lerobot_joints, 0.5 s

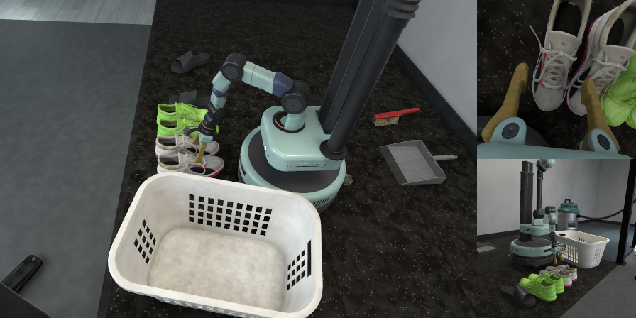R joints 22 67 104 132 13 -158, 384 -93 134, 32 4 -95, 9 -100 -2, 92. Torso joints 122. Camera 375 775 1078, -13 -65 -75, -99 10 9
{"j1.pos": 22.2, "j2.pos": 67.5, "j3.pos": 104.4, "j4.pos": 131.8, "j5.pos": 12.6, "j6.pos": -158.2, "grip.pos": 92, "t1.pos": 121.7}

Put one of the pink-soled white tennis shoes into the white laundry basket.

{"j1.pos": 20.5, "j2.pos": 83.8, "j3.pos": 85.5, "j4.pos": 127.1, "j5.pos": 12.3, "j6.pos": -151.6, "grip.pos": 92, "t1.pos": 121.7}
